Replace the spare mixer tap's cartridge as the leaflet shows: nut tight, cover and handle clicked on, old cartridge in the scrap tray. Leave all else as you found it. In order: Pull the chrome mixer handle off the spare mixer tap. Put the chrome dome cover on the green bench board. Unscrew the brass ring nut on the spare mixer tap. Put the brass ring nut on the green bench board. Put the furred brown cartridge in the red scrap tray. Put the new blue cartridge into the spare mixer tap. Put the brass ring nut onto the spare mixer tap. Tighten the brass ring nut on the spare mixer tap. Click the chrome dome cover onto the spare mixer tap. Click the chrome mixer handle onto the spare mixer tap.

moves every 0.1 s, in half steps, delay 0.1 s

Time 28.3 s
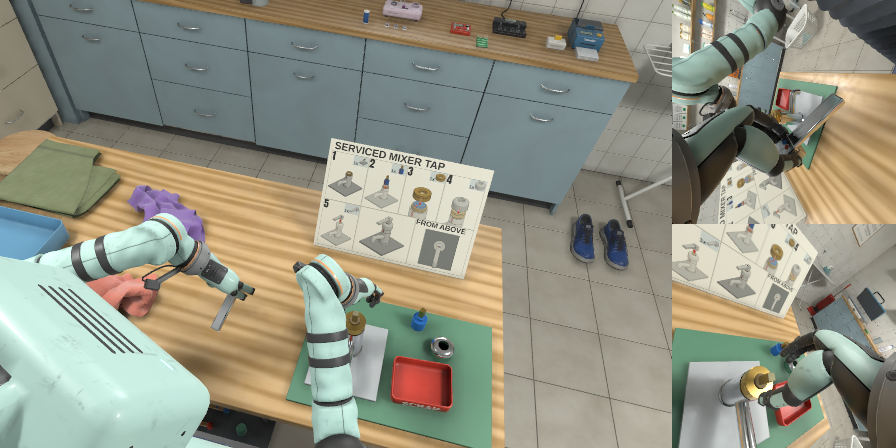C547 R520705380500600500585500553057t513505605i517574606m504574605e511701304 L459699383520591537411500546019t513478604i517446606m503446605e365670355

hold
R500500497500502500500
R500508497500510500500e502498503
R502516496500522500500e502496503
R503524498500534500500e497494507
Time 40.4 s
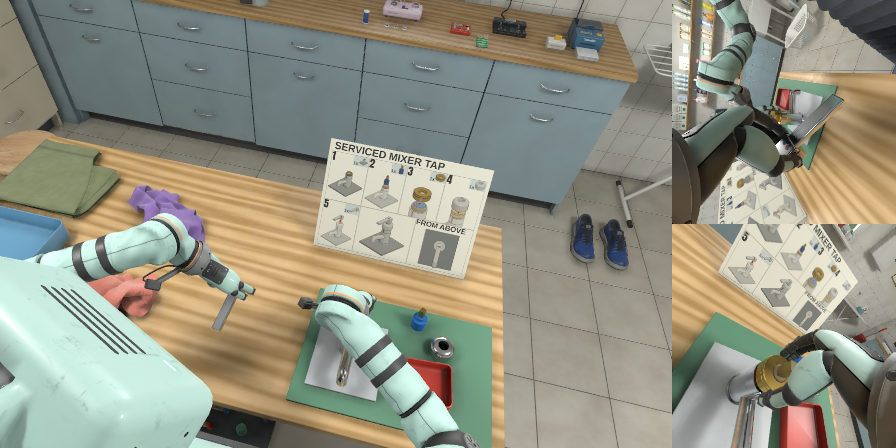C547 R521717379499600500566501575058t513504605i517574606m503574605e549690302 L460699383519591537411500546019t513479604i517447606m503447605e365670355

R499496498499600496500t500511500i500490500m500490500
R496500495499562496500t500509500m500495500
Rt500497500m500496500
Rt501502499i500497499m500497499
R502498496499500498500t501510499i500492499m500494499
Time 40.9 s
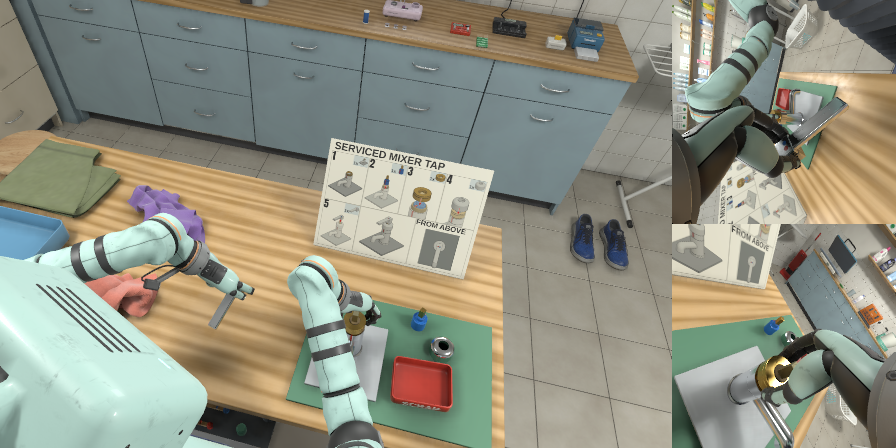C547 R521717380500600500599500516045t512510605i518567606m503567606e518698308 L459699383520591537411500546019t510478604i517447606m503446605e365670355

Rt501520497i500488498m500493498
Rt501520497i499488498m500493498
R499496496502494499500t501522496i499486497m501491498 Lt507460479m501515493
R500496497503456500500
R502496499501414502500i499485497m501490498
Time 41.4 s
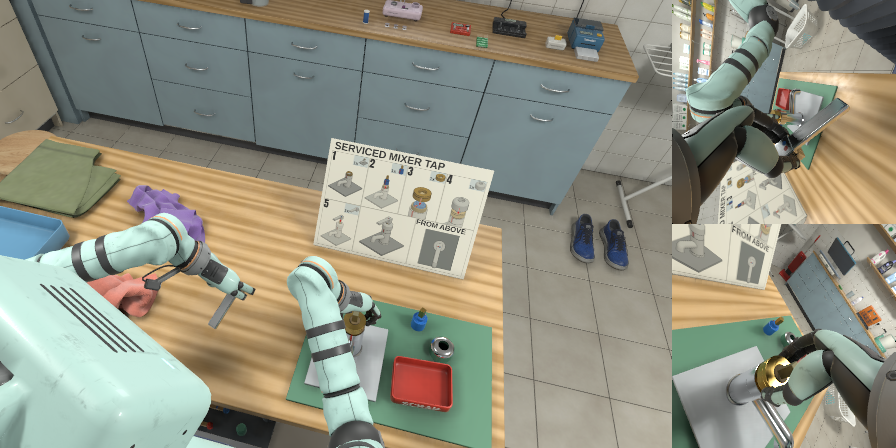C547 R521717379501600500598499518042t513511604i518565605m503565605e518698307 L459699383520591537411500546019t510478604i517447606m503446605e365670355

R500496497498396501500
R499496496498394501500
R499498496498392501500 Lt508460479
R499498496498392501500
R499496496500392503500
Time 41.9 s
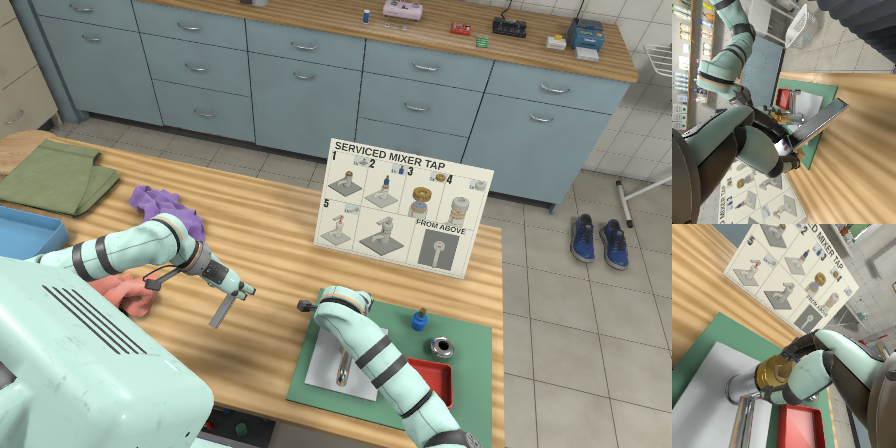C547 R520717379501600500545500589042t514511604i518565605m503565605e556686301 L460699383519591537411500546019t510478604i517447606m503446605e365670355

R499496496500392503500
R501498494500392503500
R502498496500392503500
R502496496500392503500
R503496498501394502500
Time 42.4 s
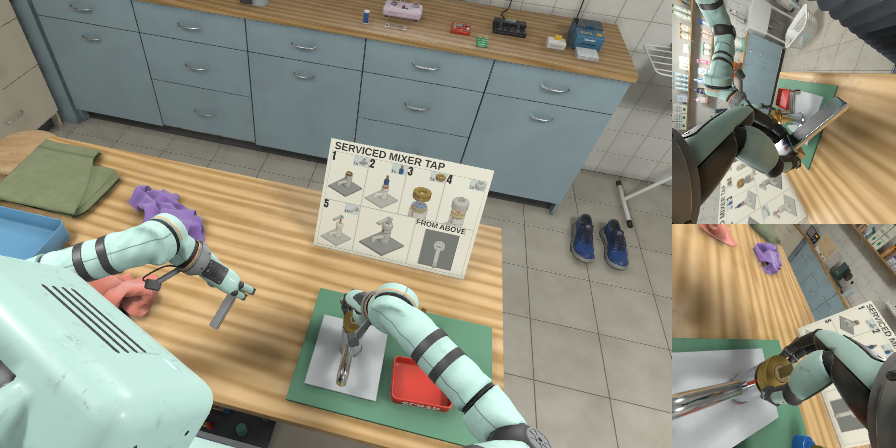C547 R520717379501600499447501585042t513511604i518565605m503565605e572668298 L460699383519591537411500546020t511478604i517447606m503446605e364670355

R503498498501394502500 Lt508460478
R503496498498392501500t499520496
R503496498498392501500
R502498499500392500500
R502496499500392500500
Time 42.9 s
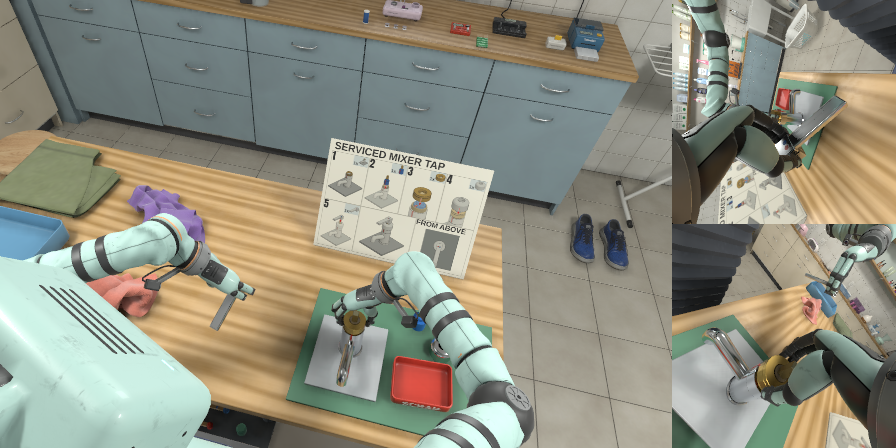C547 R520717378500600500400500500042t513511604i518565605m503565606e564665312 L459699383519591537411500546019t512478604i517447606m503446605e365670355

R502496499500392500500
R501496502500392497500
R501496502500400497500t500516498i500489498m501493498
R500496500499436498500t500505500i500496500m500497500
R500496500499474498500t500499500i500501500m500501500
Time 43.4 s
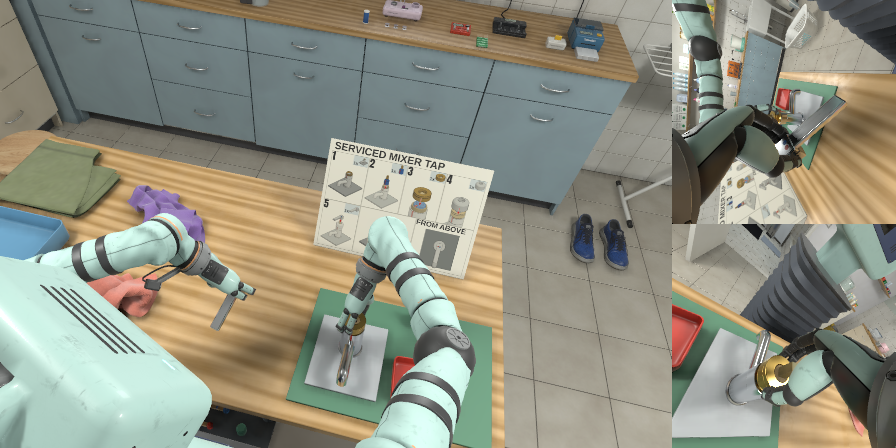C547 R521717379499600500446499416042t512511604i518565605m503565606e546659331 L459699383519591537411500546019t512478604i517447606m503446605e365670355

Rt500499500i499501500
R500498497502504499500t499498500i499502500m500502500
R499498498502544499500t499498500i500502500m500502500
R499498498500586500500t500495500i500505500m500506500
R500496497501604502500i500506500m500507500
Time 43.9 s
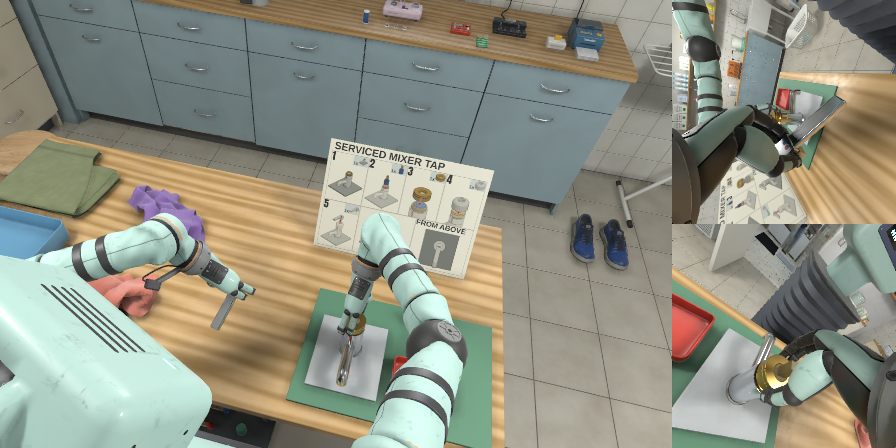C547 R521717379500600500443500418047t512508604i518568605m503568606e546660331 L459699383520591537411500546019t512478604i517447606m503446605e365670355

R502496496501608502500
R500496497501608502500t500499500i500502500
R499496498501608502500m501500500
R499496498501608502500
R499496498501608502500
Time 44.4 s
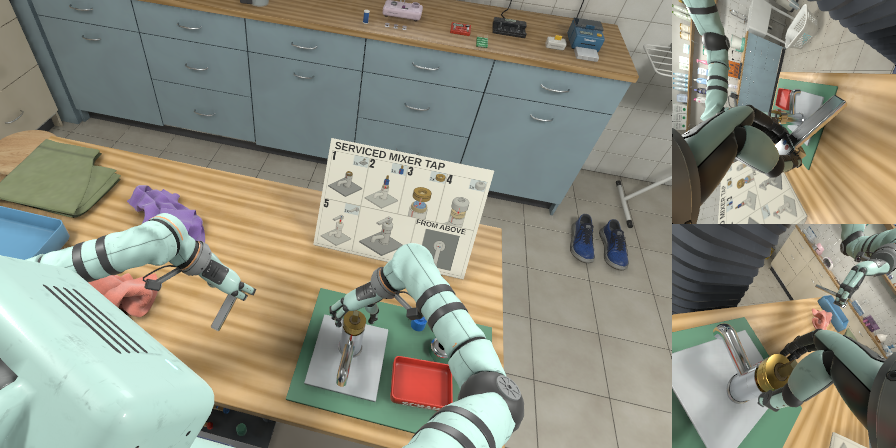C547 R521717379501600499400501504057t513504604i518574605m503575606e565665312 L460699383519591537411500546019t512478604i517447606m503446605e364670355

R499496498501608502500
R496496498503608500500
R496498498503606500500e505520469
R497496500503606500500
R498494501503608500500
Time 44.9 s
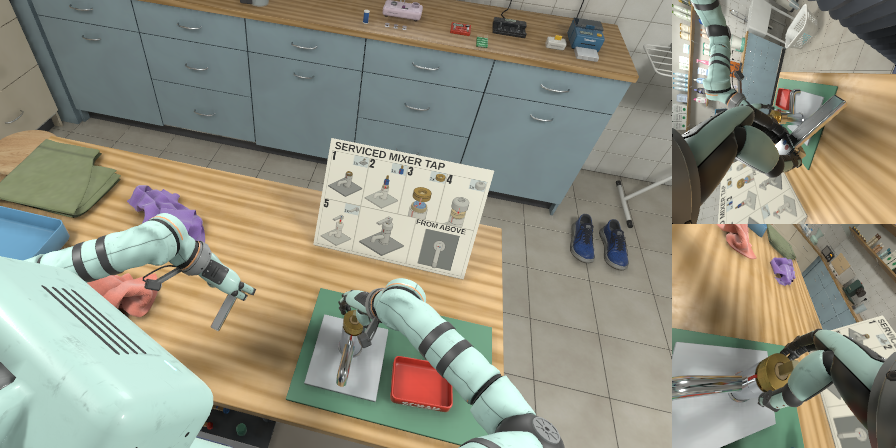C547 R521718379501600499451502587057t512504604i518574605m504574606e573666299 L460699383519591537411500546019t512478604i517447606m503446605e365670355

R498496501504610499500
R498496501503610498500
R498494501502610499500
R500496500500610497500
R500496500500608497500t500503500i500498500m500497499
